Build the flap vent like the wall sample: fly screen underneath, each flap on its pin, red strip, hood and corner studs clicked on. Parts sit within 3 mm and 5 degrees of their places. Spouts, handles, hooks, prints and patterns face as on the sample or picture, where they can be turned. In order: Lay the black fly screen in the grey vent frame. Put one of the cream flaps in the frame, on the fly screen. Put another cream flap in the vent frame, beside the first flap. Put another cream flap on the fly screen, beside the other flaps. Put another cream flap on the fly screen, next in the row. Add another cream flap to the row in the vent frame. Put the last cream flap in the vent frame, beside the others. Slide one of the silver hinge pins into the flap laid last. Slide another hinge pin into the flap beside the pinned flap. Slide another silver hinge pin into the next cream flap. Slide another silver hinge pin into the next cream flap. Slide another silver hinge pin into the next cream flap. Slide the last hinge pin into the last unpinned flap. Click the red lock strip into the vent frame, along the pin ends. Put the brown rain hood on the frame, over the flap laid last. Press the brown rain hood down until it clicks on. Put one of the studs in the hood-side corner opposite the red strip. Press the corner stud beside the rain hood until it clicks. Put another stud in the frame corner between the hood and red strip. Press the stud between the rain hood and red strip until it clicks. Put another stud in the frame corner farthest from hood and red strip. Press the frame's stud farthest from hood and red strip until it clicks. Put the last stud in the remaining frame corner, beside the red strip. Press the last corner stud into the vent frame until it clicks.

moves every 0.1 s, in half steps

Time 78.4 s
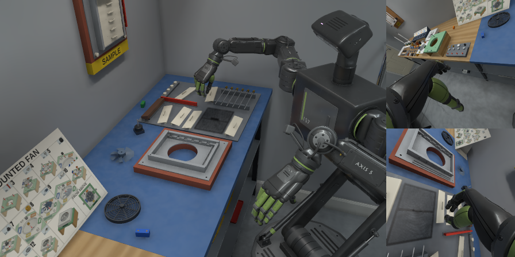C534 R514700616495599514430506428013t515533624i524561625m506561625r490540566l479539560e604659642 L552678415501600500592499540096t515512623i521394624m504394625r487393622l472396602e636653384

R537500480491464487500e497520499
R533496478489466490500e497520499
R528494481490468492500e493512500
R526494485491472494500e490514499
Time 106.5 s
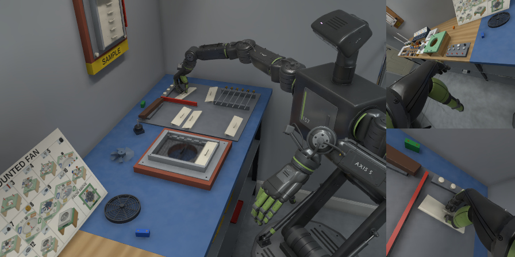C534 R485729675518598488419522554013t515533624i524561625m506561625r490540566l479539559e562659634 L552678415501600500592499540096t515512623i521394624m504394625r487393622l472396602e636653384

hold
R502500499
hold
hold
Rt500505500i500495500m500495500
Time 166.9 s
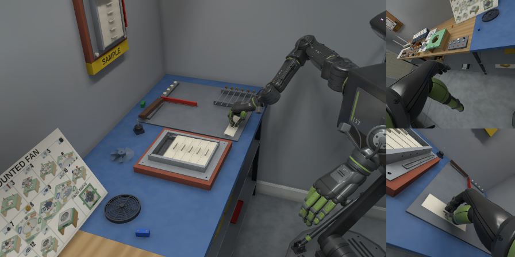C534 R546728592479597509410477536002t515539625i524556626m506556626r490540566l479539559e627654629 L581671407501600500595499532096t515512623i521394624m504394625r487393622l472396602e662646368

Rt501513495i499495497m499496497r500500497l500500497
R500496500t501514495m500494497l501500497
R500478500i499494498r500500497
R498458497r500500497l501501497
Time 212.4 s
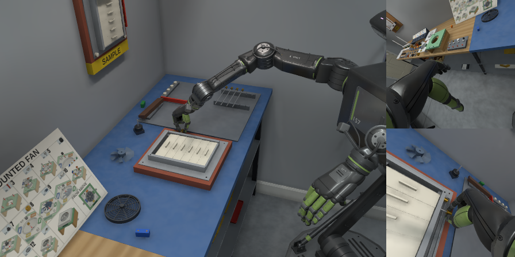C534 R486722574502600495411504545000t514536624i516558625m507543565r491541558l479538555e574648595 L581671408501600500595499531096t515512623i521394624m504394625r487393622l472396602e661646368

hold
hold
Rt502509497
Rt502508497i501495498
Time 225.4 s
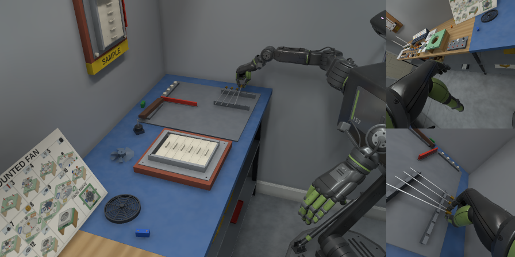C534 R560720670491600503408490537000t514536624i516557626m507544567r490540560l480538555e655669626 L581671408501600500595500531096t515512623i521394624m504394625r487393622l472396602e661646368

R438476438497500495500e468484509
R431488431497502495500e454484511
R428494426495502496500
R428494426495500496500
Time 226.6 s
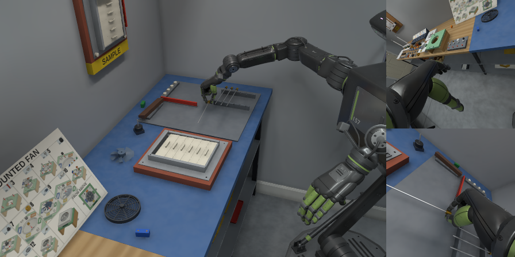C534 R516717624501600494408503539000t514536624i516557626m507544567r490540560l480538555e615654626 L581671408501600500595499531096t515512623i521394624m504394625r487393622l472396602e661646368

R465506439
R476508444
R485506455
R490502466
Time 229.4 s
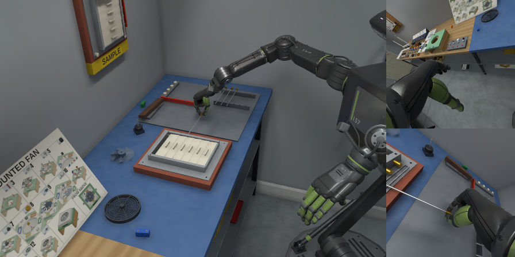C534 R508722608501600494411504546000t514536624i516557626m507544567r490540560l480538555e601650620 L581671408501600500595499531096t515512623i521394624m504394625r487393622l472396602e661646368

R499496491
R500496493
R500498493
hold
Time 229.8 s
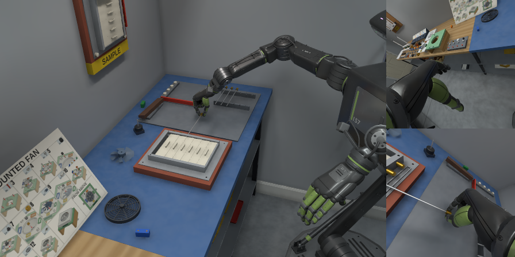C534 R508722606501600494411504546000t514536624i516557626m507544567r490540560l480538555e600650620 L581671408501600500595499531096t515512623i521394624m504394625r487393622l472396602e661646368

hold
hold
R501496494
R498496487
R496496483
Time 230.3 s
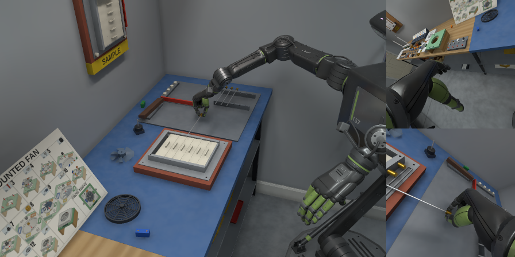C534 R507722605501600494411504546000t514536624i516557626m507544567r490540560l480538555e599650619 L581671408501600500595499531096t515512623i521394624m504394625r487393622l472396602e661646368

R497496485
R499496491
hold
hold
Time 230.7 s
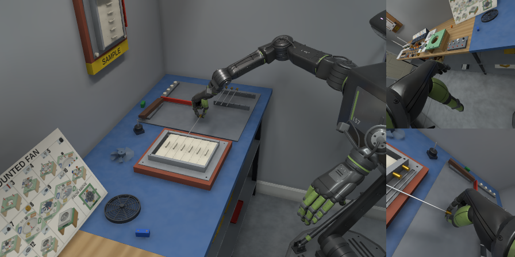C534 R507722603501600494411504546000t514536624i516557626m507544567r490540560l480538555e598650618 L581671408501600500595499531096t515512623i521394624m504394625r487393622l472396602e661646368

R496496483
R488496463
R479498442
R475498428
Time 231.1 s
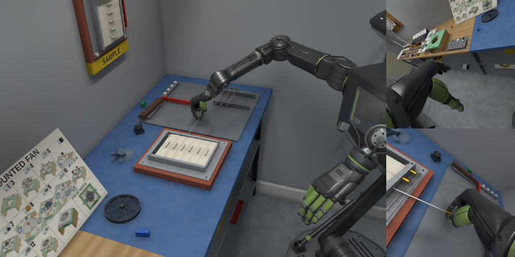C534 R504722596501600494411504546000t514536624i516557626m507544567r490540560l480538555e593649615 L581671408501600500595499531096t515512623i521394624m504394625r487393622l472396602e661646368

R471496419
R470494417
R472494420
R474494427e454490451
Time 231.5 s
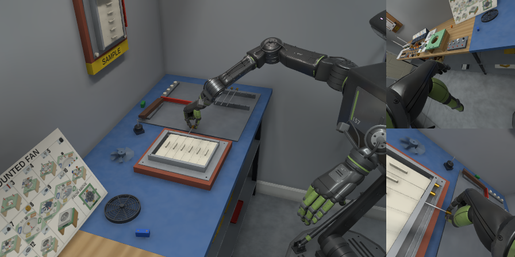C534 R497722578501600494411504546000t514536624i516557626m507544567r490540560l480538555e583648606 L581672408501600500595499531096t515512623i521394624m504394625r487393622l472396602e661646368

R479494442
R486494457
R491494468
R493494478
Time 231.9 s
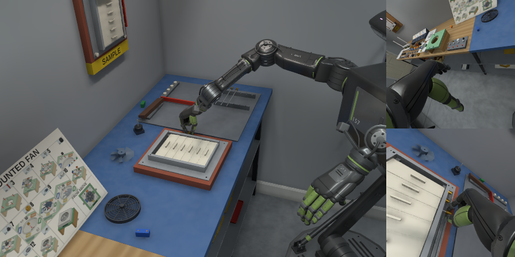C534 R494722569501600494411504546000t514536624i516557626m507544567r490540560l480538555e577647599 L580671408501600500595499531096t515512623i521394624m504394625r487393622l472396602e661646368

R496494483
R498494487
R498494489
R499494491
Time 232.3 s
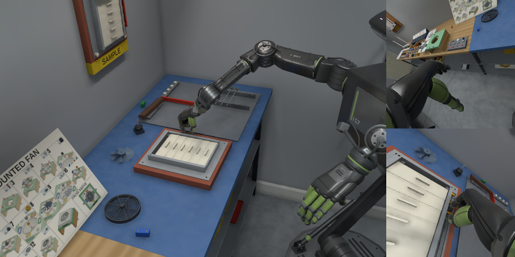C534 R492722566501600494411504546000t514536624i516557626m507544567r490540560l480538555e575647597 L581671408501600500595499531096t515512623i521394624m504394625r487393622l472396602e661646368

hold
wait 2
Rt501506498i501494498l499500500
R502494499498500501500t499500500i500499500l500500501
Rt500498500i500502500l501500500
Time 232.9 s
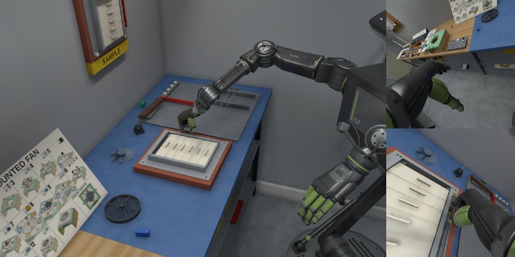C534 R492722565501600493411504546001t513535624i516558626m507544567r490540560l479538555e575647597 L581671408501600500595499531096t515512623i521394624m504394625r487393622l472396602e661646368

R502492499t500496500i499504500l501500500
R503478501
R507464507i500502500
R522460531503500501500t501499500
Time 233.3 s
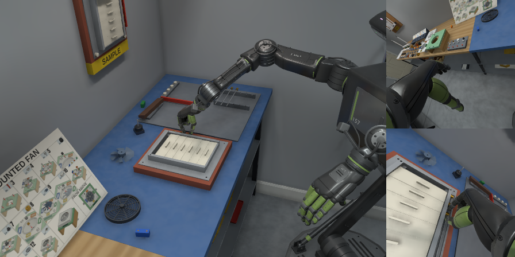C534 R492717565500600493411504546006t513531624i516561626m507544567r490540560l479538555e576646598 L581671408501600500595499531096t515512623i521394624m504394625r487393622l472396602e661646368

R538464559t501500500m500500502r500500502l500500501
R550480580504498502500t501500500i499501500m500500505r500501503l500500502
R555494591t501500500r500500504e569506565
R556500593501498502500i499500500m500500505r500501503l500500502
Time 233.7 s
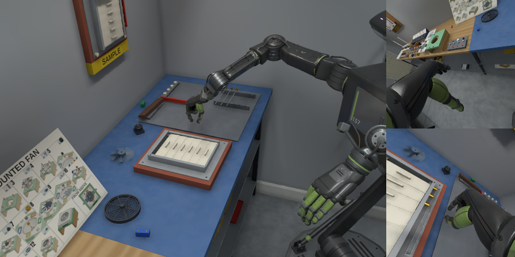C534 R502713582499600496411501545006t514531624i516562626m507543571r490541563l479538557e589646612 L581671408501600500595499531096t515512623i521394624m504394625r487393622l472396602e661646368

R555500591501496502500m500500502r500500502
R557500592504496502500m499500502r500500502l500500501
R557498592504498502500l500501501
R557500592502498503500
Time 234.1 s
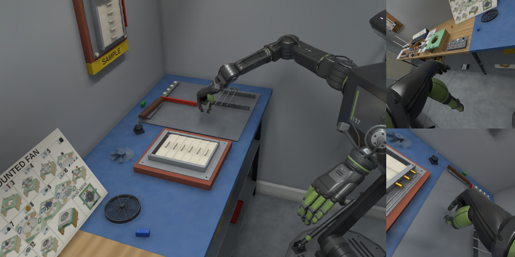C534 R513713602497600497410499543006t514531624i515562626m506543574r490540565l478538558e607651623 L581671408501600500595499531096t515512623i521394624m504394625r487393622l472396602e661646368

R556500590502498503500l501501501
R556500590504498502500e581536521
R557498592l500500501
R556500590501498502500l500500501
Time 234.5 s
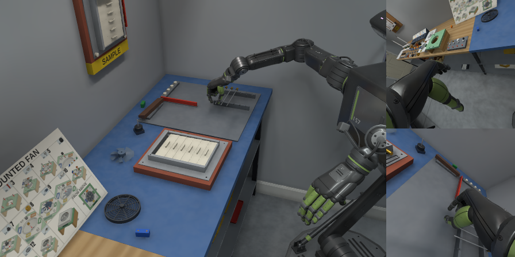C534 R525714622495600499409496542006t514531624i515562626m506543574r490540566l479539559e625658628 L581671408501600500595499531096t515512623i521394624m504394625r487393622l472396602e661646368

R555500591504498502500
R555498591504498502500
R555498591504496502500
R556500590e553522497
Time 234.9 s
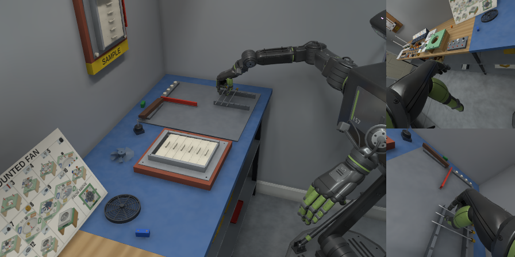C534 R537714643494600501408494540006t514531624i515562626m506543574r490540566l479539560e639662629 L581671408501600500595499531096t515512623i521394624m504394625r487393622l472396602e661646368

R556500590502498503500
R555500591502498503500
R555500591504498502500
R552504583504498502500
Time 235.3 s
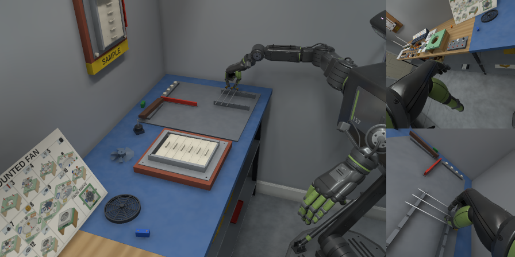C534 R547715661492600502408492538006t514531624i515562626m506543574r490540566l479539560e647665628 L581671408501600500595499531096t515512623i521394624m504394625r487393622l472396602e661646368

R546510575504498502500e511518495
R532520553503498501500
R519524528
R508514512
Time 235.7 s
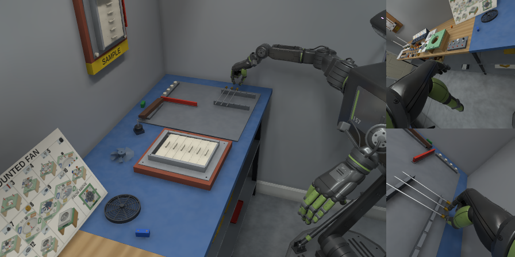C534 R556719675490599503408490537006t514531624i515562626m506543574r490540566l479539560e648669628 L581671408501600500595500531096t515512623i521394624m504394625r487393622l472396602e661646368

hold
hold
R499498496
hold
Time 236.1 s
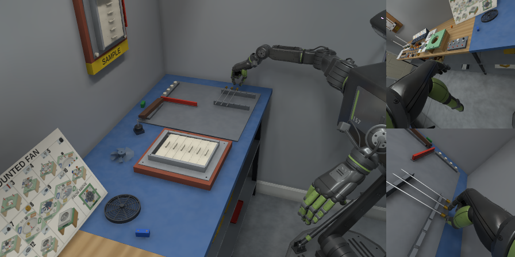C534 R557720676491599504408490537006t514531624i515562626m506543574r490540566l479539560e648669628 L581671408501600500595499531096t515512623i521394624m504394625r487393622l472396602e661646368

R501504497
R500512500
R500520500
R499522498
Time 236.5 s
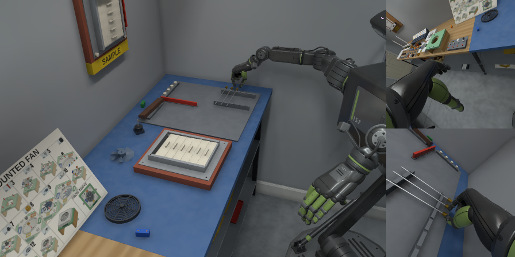C534 R557722676491600503408490537006t514531624i515562626m506543574r490540566l479539560e648670628 L581671408501600500595499531096t515512623i521394624m504394625r487393622l472396602e661646368

R501520497
R501512497
R501508497
R499504498
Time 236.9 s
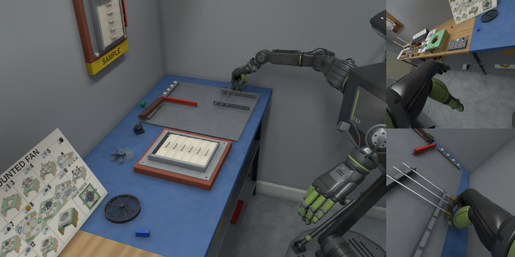C534 R557727676491599504408490537006t514531624i515562626m506543574r490540566l479539560e647671627 L581671408501600500595499531096t515512623i521394624m504394625r487393622l472396602e661646368

hold
R501498497
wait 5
R499498498
R498500497
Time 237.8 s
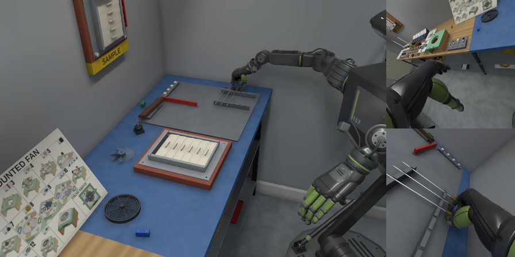C534 R556727676491600503408490537006t514531624i515562626m506543574r490540566l479539560e647671627 L581671408501600500595499531096t515512623i521394624m504394625r487393622l472396602e661646368

hold
hold
hold
R500494500t501505500i501494500
hold
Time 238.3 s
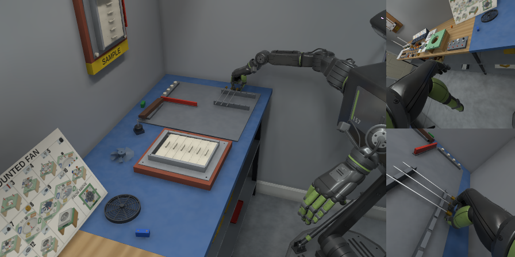C534 R556727676491599504408490537005t515532624i515561626m506543574r490540566l479539560e647671627 L581671408501600500595499531096t515512623i521394624m504394625r487393622l472396602e661646368

Rt501505500i501493500
Rt500502499i500497499
Rt500506498i501493497r500500499l500500499
Rt501510497i502489496m501500497r500500497l500500497
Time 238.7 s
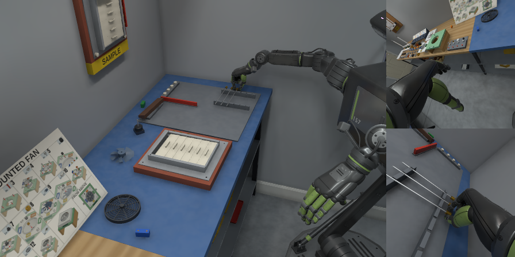C534 R556727676491599504408490537001t515534625i516557626m506543574r490540566l479539560e647671627 L581671408501600500595499531096t515512623i521394624m504394625r487393622l472396602e661646368

Rt501513496i502488496l501500497
Rm500500497r500500497
Rm500500497r500500498l501500498
Rm500500498
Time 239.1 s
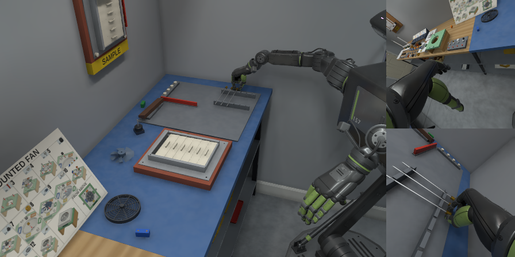C534 R556727676491599504408490537000t515535624i516556626m506544570r490540562l479539556e647671627 L581671408501600500595499531096t515512623i521394624m504394625r487393622l472396602e661646368

Rl501499499
Rl501499499
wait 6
R501492497
R501486497
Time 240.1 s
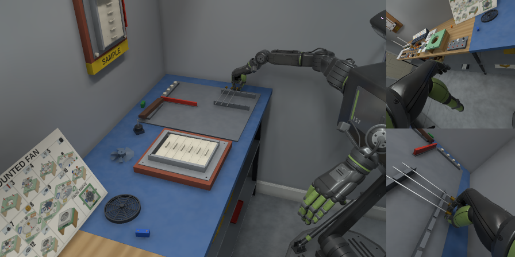C534 R556726676491599503408490537000t515535624i516556626m507543569r490540561l480538555e647671627 L581671408501600500595499531096t515512623i521394624m504394625r487393622l472396602e661646368

R501472497
R497460492
R481460467499500498500
R462468439498500497500
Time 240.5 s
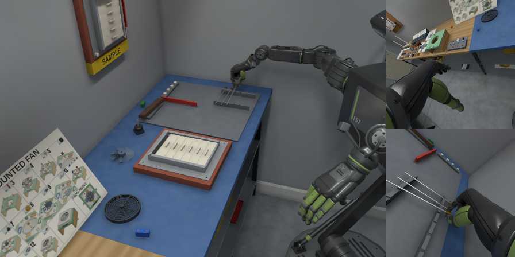C534 R554719671491600503407491537000t515535624i516556626m507543569r490540561l480538555e648668628 L581671408501600500595500531096t515512623i521394624m504394625r487393622l472396602e661646368

R449478419495500496500e482486505
R444488410495502496500e470490505
R442494407495502496500e463486505
R443496406494500494500e457484504
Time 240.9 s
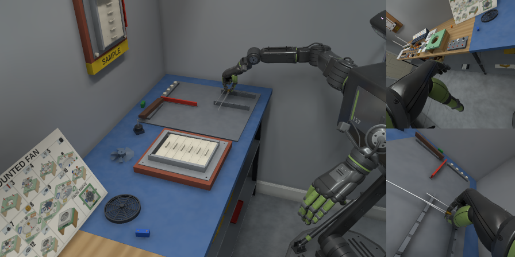C534 R542717652495600499408495538000t515535624i516556626m507543569r490540561l480538555e642664629 L581671408501600500595499531096t515512623i521394624m504394625r487393622l472396602e661646368

R442494407494500494500
R442492407495502496500
R443492406495502496500
R446494406495500496500
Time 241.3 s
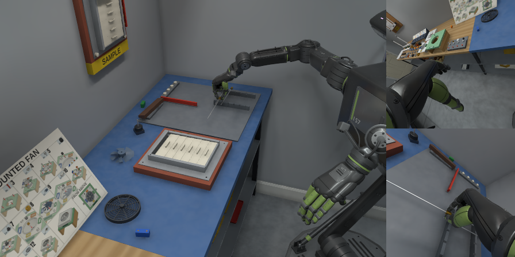C534 R529716631499600496408500539000t515535624i516556626m507543569r490540561l480538555e630660629 L581671408501600500595499531096t515512623i521394624m504394625r487393622l472396602e661646368

R449496411495500496500
R455500420
R466508429
R474510438497500499500
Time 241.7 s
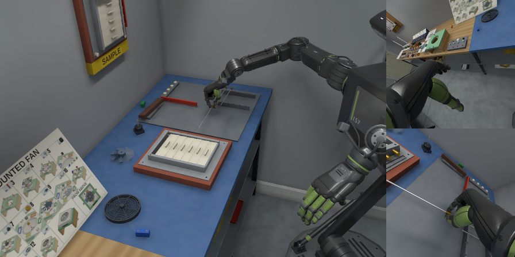C534 R520718615500600494408503539000t515535624i516556626m507543569r490540561l480538555e617655627 L581671408501600500595499531096t515512623i521394624m504394625r487393622l472396602e661646368

R482508450
R488502463
R495498477501500502500
hold
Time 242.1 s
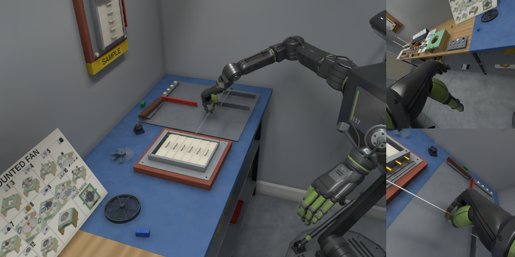C534 R517719608500600494408503539000t515535624i516556626m507543569r490540561l480538555e611653625 L581671408501600500595499531096t515512623i521394624m504394625r487393622l472396602e661646368

hold
hold
hold
hold
R503496501
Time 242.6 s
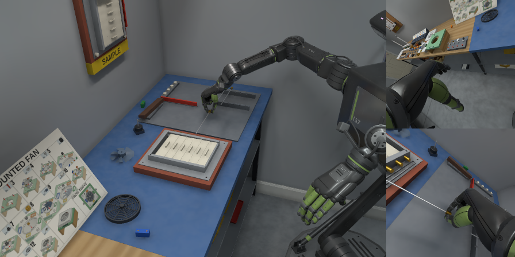C534 R517719608500600493408503539000t515535624i516556626m507543569r490540561l480538555e611653625 L581671408501600500595499531096t515512623i521394624m504394625r487393622l472396602e661646368

hold
hold
hold
R501502497500502500500
R500508493
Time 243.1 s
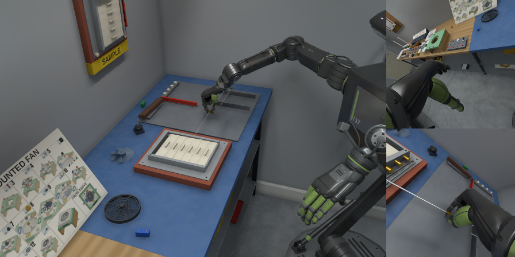C534 R517720608500600493408503540000t515535624i516556626m507543569r490540561l480538555e611653625 L581671408501600500595499531096t515512623i521394624m504394625r487393622l472396602e661646368

R498510489
R498510489
R499506491
R500500493
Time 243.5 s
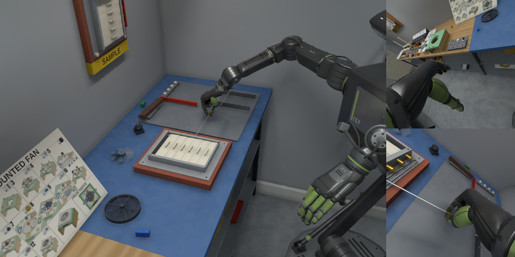C534 R517722606500600493408503540000t515535624i516556626m507543569r490540561l480538555e609652624 L581671408501600500595499531096t515512623i521394624m504394625r487393622l472396602e661646368

R501498494
R502498496
hold
hold
R499496496
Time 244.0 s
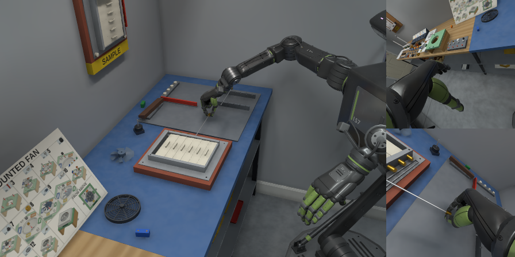C534 R516722605500600493408503540000t515535624i516556626m507543569r490540561l480538555e609652624 L581671408501600500595499531096t515512623i521394624m504394625r487393622l472396602e661646368

R497496492
R499498491
R499498491
R499496491
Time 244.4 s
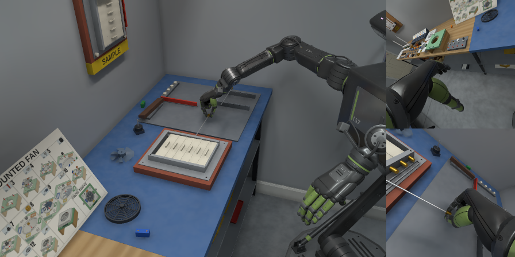C534 R516722604500600493408503540000t515535624i516556626m507543569r490540561l480538555e608652624 L581671408501600500595499531096t515512623i521394624m504394625r487393622l472396602e661646368

R500496493
hold
hold
hold
R500496493
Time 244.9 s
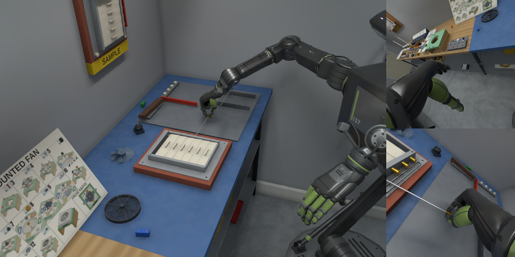C534 R515722603500600493408503540000t515535624i516556626m507543569r490540561l480538555e607652623 L581671408501600500595499531096t515512623i521394624m504394625r487393622l472396602e661646368

R497496488499502498500
R496498483
R497498485500500500500
R499496491
